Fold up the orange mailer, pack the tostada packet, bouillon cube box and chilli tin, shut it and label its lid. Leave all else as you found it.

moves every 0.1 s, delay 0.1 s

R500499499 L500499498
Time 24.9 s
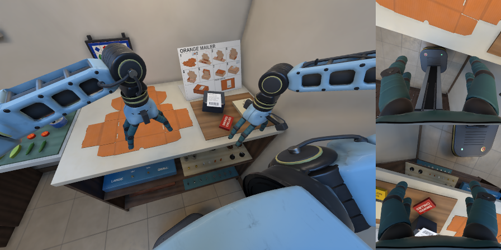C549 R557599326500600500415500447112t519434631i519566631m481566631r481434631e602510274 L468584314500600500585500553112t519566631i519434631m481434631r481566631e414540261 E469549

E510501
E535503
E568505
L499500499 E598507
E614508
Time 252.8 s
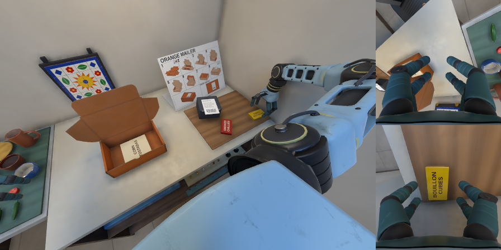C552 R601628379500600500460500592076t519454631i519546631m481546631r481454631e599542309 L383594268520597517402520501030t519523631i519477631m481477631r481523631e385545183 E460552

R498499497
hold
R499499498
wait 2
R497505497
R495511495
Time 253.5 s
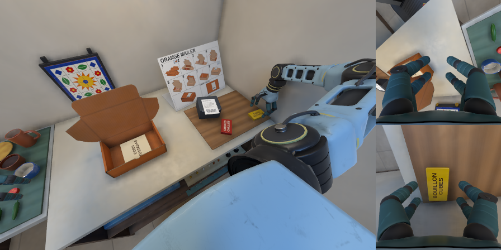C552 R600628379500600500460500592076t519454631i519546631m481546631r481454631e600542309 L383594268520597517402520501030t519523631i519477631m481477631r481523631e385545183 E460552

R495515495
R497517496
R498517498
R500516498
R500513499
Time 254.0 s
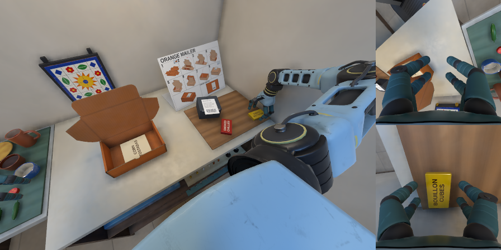C552 R599634378500600500460500592076t519454631i519546631m481546631r481454631e599543310 L383594268520597517402520501030t519523631i519477631m481477631r481523631e385545183 E460552

R500510499t500506500i500494500m500494500r500506500
Rt500512500i500488500m500488500r500513500
Rt500512500i500488500m500488500
Rt500511500i500488500m500488500r500512500
Rt500504499i500493499m500493499
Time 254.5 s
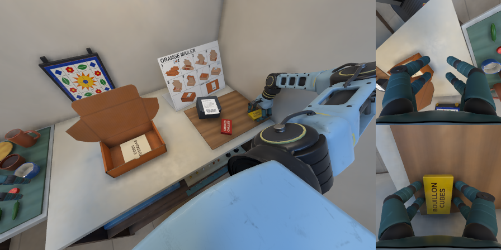C552 R599638378500600500460500592057t519464631i519537631m481537631r481464631e598545312 L383594268520597517402520501030t519523631i519477631m481477631r481523631e385545183 E460552

Rt500504500i500496500m500496500r500504500
Rt500505499i500492499m500492499r500508499
Rt500512498i500482496m500482496r500518496
Rt500518496i500472492m500472492r500528492
Rm500473492r500527492
Rt500516496i500474493m500475493r500525493
R500496498t500515497i500476494m500477494r500523494
R500492498t500514497i500478494m500478494r500522494
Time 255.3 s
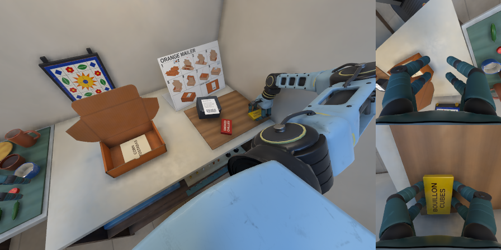C552 R599638378500600500460500592046t519469631i519532631m481531631r481469631e598545312 L383594268520597517402520501030t519523631i519477631m481477631r481523631e385545183 E460552

R500483499t500513498i500479495m500479495r500521495
R500475499m500480495r500520495
R500469499t500512497i500480495
R500467499
R500475498
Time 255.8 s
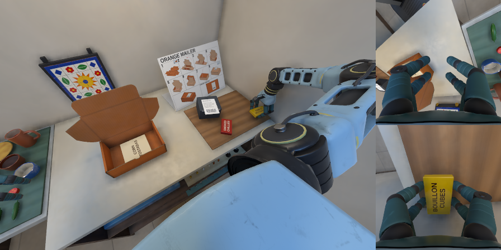C552 R599631378500600500460500592046t519469631i519532631m481532631r481469631e599542309 L383594268520597517402520501030t519523631i519477631m481477631r481523631e385545183 E460552

hold
hold
Rt500513498i500478495m500479495r500521495
hold
hold
R500484499
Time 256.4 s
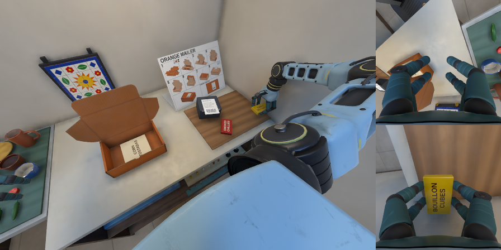C552 R599626378500600500460500592046t519469631i519532631m481532631r481469631e600540307 L383594268520597517402520501030t519523631i519477631m481477631r481523631e385545183 E460552

R497470498500499500500
R486458495500493500500i500479495m500480495r500520495
R470456491500486500500
R448467485500476500500
R429482481500467500500e502497495
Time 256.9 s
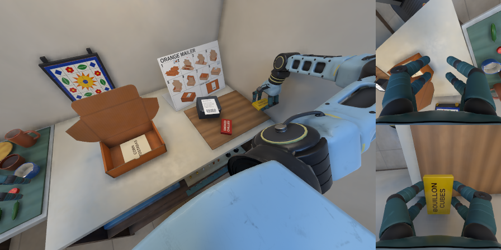C552 R595615377500600500454500589046t519469631i519532631m481532631r481469631e601536304 L383594268520597517402520501030t519523631i519477631m481477631r481523631e385545183 E460552

R417494478500462500500t500512497i500480495m500481495r500519495
R411499476500459500500
R410501475499458500500
R409501475499457501500
R409502475499457501500t500513498i500479495m500479495r500521495
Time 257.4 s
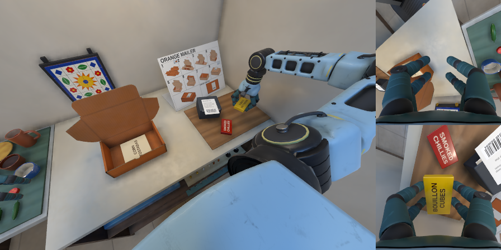C552 R567611370501600500421500561046t519469630i519532631m481532631r481469631e601537305 L383594268520597517402520501030t519523631i519477631m481477631r481523631e385545183 E460552

R409502475500458501500
R409502475500458501500
R409502475500458501500
R409501476500458501500
R410501475500459501500
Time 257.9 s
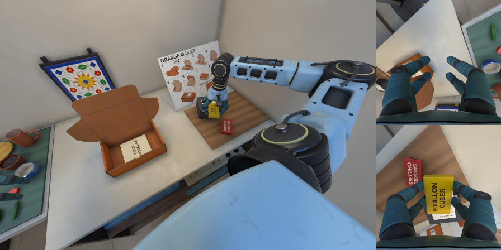C552 R531612360501600500400501506046t519469631i519532631m481532631r481469631e592549320 L383594268520597517402520501030t519523631i519477631m481477631r481523631e385545183 E460552

R411500473500463501500t500512497i500480495m500481495r500519495e435542538
R412500469500468501500
R414498464501478501500
R416496459
R418495456i500479495m500480495r500520495
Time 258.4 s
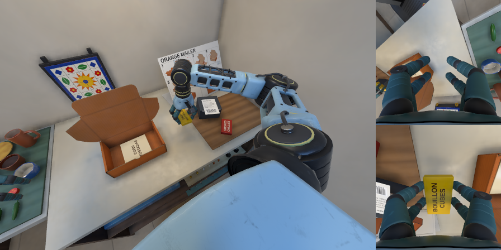C552 R495613350501600499411500455046t519469630i519532631m481532631r481469631e566566334 L383594268520597517402520501030t519523631i519477631m481477631r481523631e385545183 E460552

R419495454
R419495453
R420497453
R424508456500500501500
R432521461
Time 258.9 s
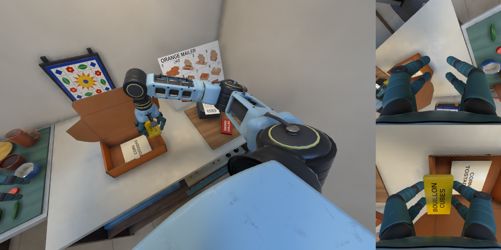C552 R459612331501600500414501449046t519469630i519532631m481532631r481469631e533573336 L383594268520597517402520501030t519523631i519477631m481477631r481523631e385545183 E460552

R452538474e456511480
R473550486e478514485
R489551496
R498545500
R501533502
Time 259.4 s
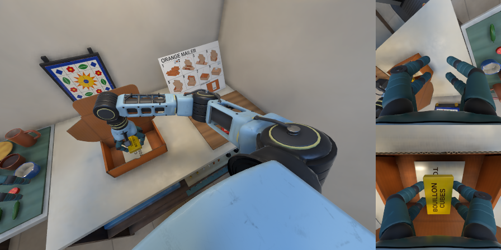C552 R440624321502600500414501449046t519469630i519532631m481532631r481469631e516577329 L384594268520597517402520501030t519523631i519477631m481477631r481523631e386545183 E460552

R502522502t500510498i500484496m500484496r500516496
Rt500503499i500494499m500495499r500505499
Rt500499500i500501500m500501500r500499500
R502501500t500497500i500503500m500503500r500497500
Rt500495500i500505500m500505500r500495500
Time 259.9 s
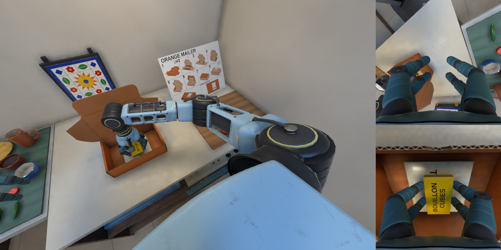C552 R440635321500600500414500449049t519468630i519533631m481533631r481468631e516580328 L384594268520597517402520501030t519523631i519477631m481477631r481523631e386545183 E460552

Rt500491500i500508500m500508500r500491500
Rt500493500m500506500r500493500
Rt500496501i500504500
hold
hold
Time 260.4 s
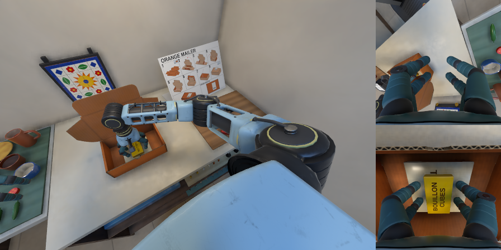C552 R440635321500600500414500449065t519459631i519540631m481540631r481460631e516580328 L384594268520597517402520501030t519523631i519477631m481477631r481523631e386545183 E460552

hold
hold
hold
hold
R503500501
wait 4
R502490499
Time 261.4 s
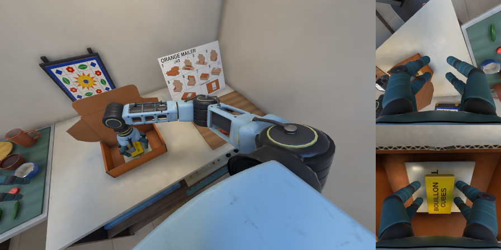C552 R440635321500600500414500449065t519459631i519540631m481540631r481459631e516580328 L384594268520597517402520501030t519523631i519477631m481477631r481523631e386545183 E460552

R502479499
R502463498
R505452499t500494500i500506500m500507500r500494500
R517445506t500493500i500508500m500508500r500493500
R532446515e525474520
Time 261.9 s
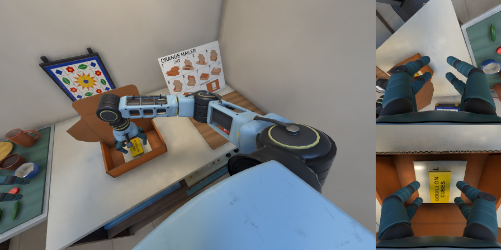C552 R441623321500600500414500449070t519456631i519543631m481543631r481457631e517577330 L384594268520597517402520501030t519523631i519477631m481477631r481523631e386545183 E460552

R551461528r500496500e546475524
R566480537e563480522
R575494543e573488515
R579500546
R580503546
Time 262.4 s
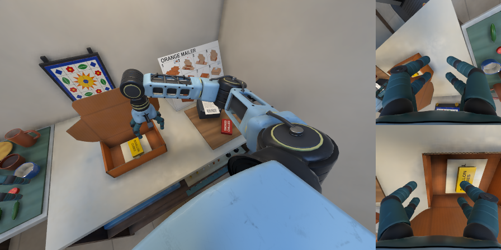C552 R462612334499600500414499449080t519452631i519548631m481548631r481452631e535569338 L384594268520597517402520501030t519523631i519477631m481477631r481523631e385545183 E460552

R580503545
R582503541500503499500
R585502535500508499500
R588500523500517499500
R590499511500524499500
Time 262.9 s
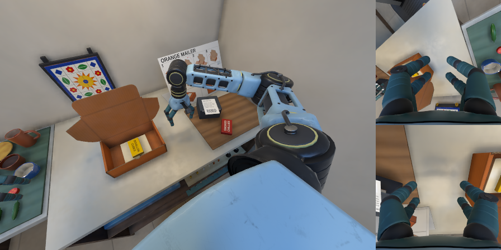C552 R494613351499600500411499453080t519452631i519548631m481548631r481452631e566564335 L383594268520597517402520501030t519523631i519477631m481477631r481523631e385545183 E460552

R591497503500530499500
R592497499500532499500
R592496497500533499500
R590499496499533499500
R580509497499530499500
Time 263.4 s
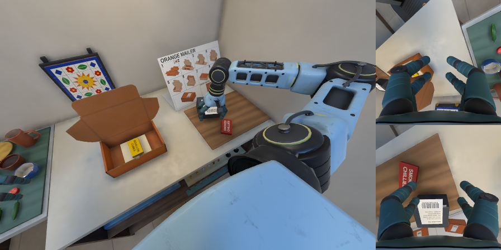C552 R530613353499600501400499493080t519452631i519548631m481548631r481452631e594547317 L383594268520597517402520501030t519523631i519477631m481477631r481523631e385545183 E460552

R566521498499524499500
R543532498500516499500
R523538499
R510534498
R504526498
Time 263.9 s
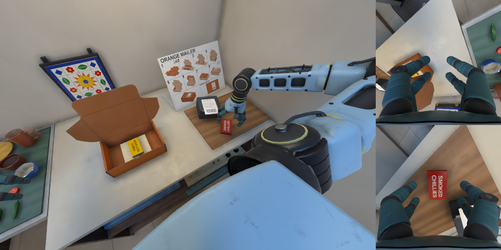C552 R550621353500600500402500519080t519452631i519548631m481548631r481452631e601536304 L383594268520597517402520501030t519523631i519477631m481477631r481523631e385545184 E460552

R502515498
hold
hold
R500501499
hold
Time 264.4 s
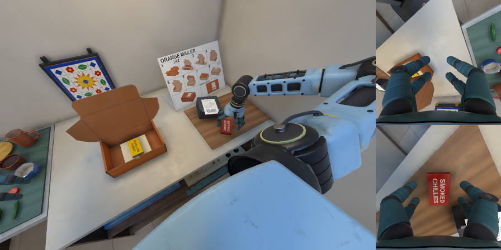C552 R552628352500600500402500520080t519452631i519548631m481548631r481452631e601537306 L383594268520597517402520501030t519523631i519477631m481477631r481523631e385545183 E460552

hold
hold
hold
R500499499
R499499498
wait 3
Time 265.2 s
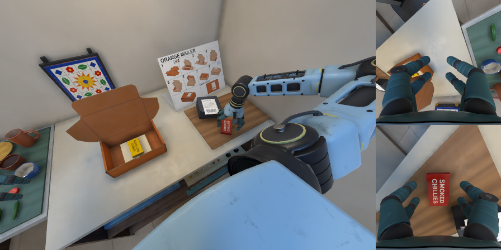C552 R551628352500600500402500520080t519452631i519548631m481548631r481452631e601537306 L383594268520597517402520501030t519523631i519477631m481477631r481523631e385545183 E460552

hold
R501505500
R501511500
R501516499500499500500
R500517499
R500517499
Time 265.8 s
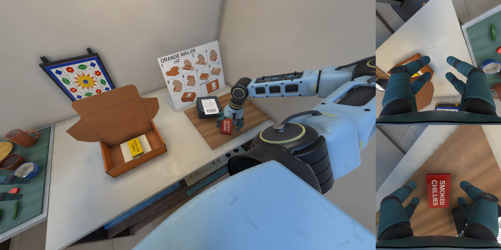C552 R551631352500600500402500520080t519452631i519548631m481548631r481452631e600538307 L383594268520597517402520501030t519523631i519477631m481477631r481523631e385545183 E460552

R500516499
R500514498
R500510499t500505500i500494500m500494500r500506500
R500506499t500511500i500488500m500488500r500512500
Rt500511500i500488500m500488500r500512500
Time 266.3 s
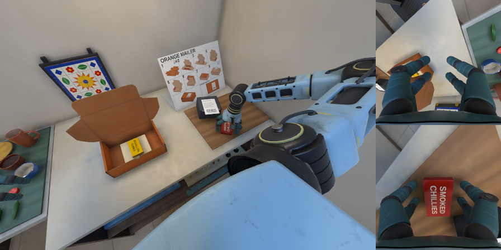C552 R551637352500600500402500519080t519452631i519548631m481548631r481452631e599540310 L383594268520597517402520501030t519523631i519477631m481477631r481523631e385545183 E460552

Rt500511500i500488500m500488500r500512500
Rt500503500i500495500m500495500r500505500
Rt500509498i500486498m500486498r500514498
Rt500515497i500477495m500477495r500523495
Rt500518496i500472493m500472493r500528493
Ri500474493r500526493
R501496499t500515497i500476494m500476494r500524494
R501492499t500514498i500478495m500477495r500522495
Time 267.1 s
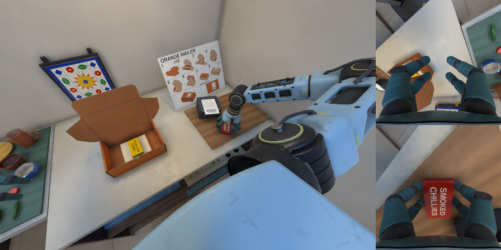C552 R551638352500600500402500519050t519467631i519533631m481533631r481467631e599541310 L383594268520597517402520501030t519523631i519477631m481477631r481523631e385545183 E460552

R500483499t500513498i500479495m500479495r500521495e504497493
R500475499t500512498i500480496e505495490
R500469499m500480496r500520496e506493488
R500468499i500481496
R501476499r500519496
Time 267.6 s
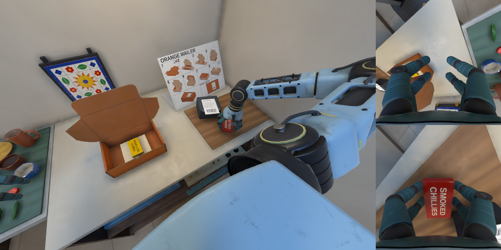C552 R551633352500600500402500519050t519467631i519533631m481533631r481467631e600539307 L383594268520597517402520501030t519523631i519477631m481477631r481523631e385545183 E460552

hold
hold
hold
R500498499
hold
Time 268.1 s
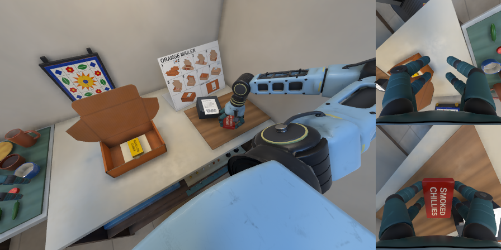C552 R551626352500600500402500519051t519467631i519533631m481533631r481467631e601537305 L383594268520597517402520501030t519523631i519477631m481477631r481523631e385545183 E460552

R500496499
R500484499
R498470499500499500500
R485460498500494500500
R467458497500488500500
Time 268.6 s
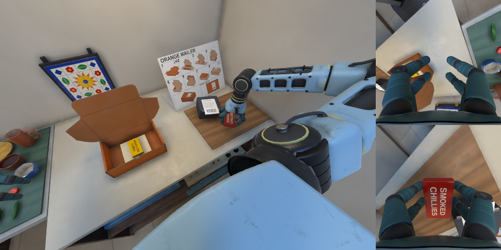C552 R551620352500600500402500518051t519467631i519533631m481533631r481467631e602536303 L383594268520597517402520501030t519523631i519477631m481477631r481523631e385545183 E460552

R443470496500479500500
R424485495500472500500
R412497495500467500500
R407502494500465501500
R406504492500465501500e435558556
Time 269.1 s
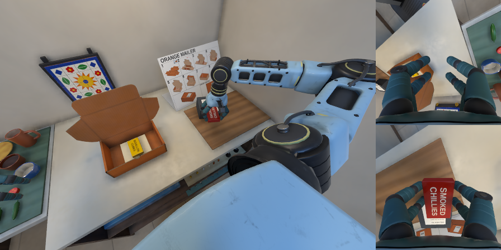C552 R525612351501600500401501485050t519467631i519533631m481533631r481467631e595545316 L383594268520597517402520501030t519523631i519477631m481477631r481523631e385545184 E460552

R406503488500466501500e427552548
R407501479501474501500e421544539
R409498470501484501500e417534530
R412497461
R415496456
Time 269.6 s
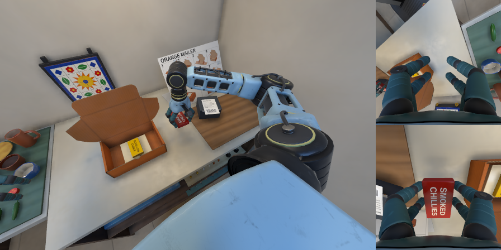C552 R488613344501600499413500450050t519467631i519533631m481533631r481467631e567566334 L383594268520597517402520501030t519523631i519477631m481477631r481523631e385545183 E460552

R416495453
R417496452
R418499452
R422507455
R440524466
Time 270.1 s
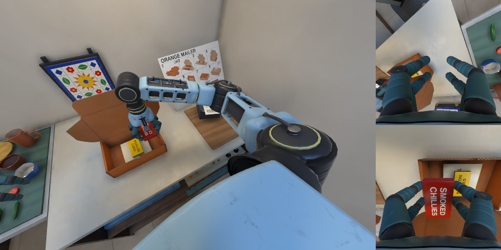C552 R458612328501600499414500449050t519467631i519533631m481533631r481467631e532573336 L383594268520597517402520501030t519523631i519477631m481477631r481523631e385545183 E460552

R461540479
R481547491
R493544498e496513493
R499533501
R501522501t500508499i500486497m500485497r500514497
